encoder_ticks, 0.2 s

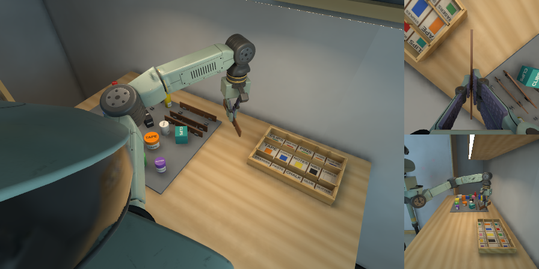R joints -38 105 82 81 76 100 99, 794 -43 112, 0 0 -100, -58 82 0, 3. Torso joints 568. Base. Camera 143 -173 677, 65 25 -71, 35 -94 0
1618,3242,2976,2967,2917,3189,3178,3,568,0,0,2048

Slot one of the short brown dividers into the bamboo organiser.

1654,3238,2973,2981,2920,3188,3233,0,568,0,0,2048
